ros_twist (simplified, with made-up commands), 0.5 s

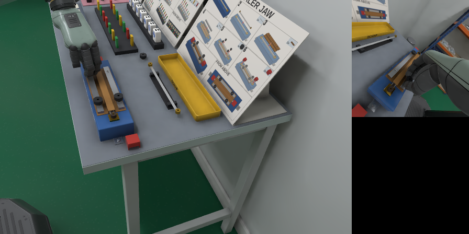R 551 37 878, 0 0 -100, 5 -100 0, 14, tips 20 41 148, 31 74 149, 8 74 149, -13 49 75. Base. Camera 375 -690 1361, 42 60 -68, 86 -51 7

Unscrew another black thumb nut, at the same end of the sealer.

twist: {linear: {x: -0.003, y: -0.001, z: 0.001}, angular: {x: 0.01, y: 0.00, z: 1.51}}
gripper: {position: 0.000}
thumb: {thumb_x: 0.002, thumb_y: 0.021, thumb_z: -0.012}
index: {index_x: -0.002, index_y: -0.013, index_z: -0.005}
middle: {middle_x: 0.000, middle_y: -0.012, middle_z: -0.005}
ring: {ring_x: 0.000, ring_y: 0.002, ring_z: -0.008}
cmd_vel: {linear: {x: 0.000, y: 0.000}, angular: {z: 0.000}}
